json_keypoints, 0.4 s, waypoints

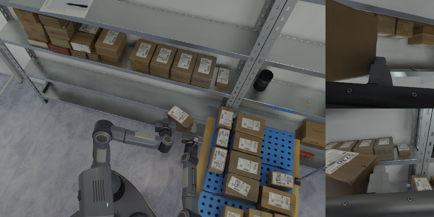R 610 52 1272, 75 64 -17, 64 -77 -4, 0. L 525 202 1275, 61 72 -34, -76 65 0, 0. Base. Camera 55 -300 2583, 32 36 -87, 77 -63 2
{"right": {"points": [519.9, -23.8, 1292.4, 603.9, 60.2, 1272.5, 616.7, 44.8, 1271.8]}, "left": {"points": [451.6, 116.5, 1316.2, 517.0, 209.0, 1275.4, 532.2, 196.0, 1275.3]}, "base": [0.0, 0.0, 0.000]}

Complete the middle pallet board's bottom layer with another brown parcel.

{"right": {"points": [519.2, -15.0, 1291.3, 601.3, 70.9, 1271.6, 614.6, 55.6, 1270.9]}, "left": {"points": [455.4, 115.6, 1314.9, 522.4, 206.8, 1273.7, 537.5, 193.3, 1273.6]}, "base": [-10.1, -7.1, -0.034]}
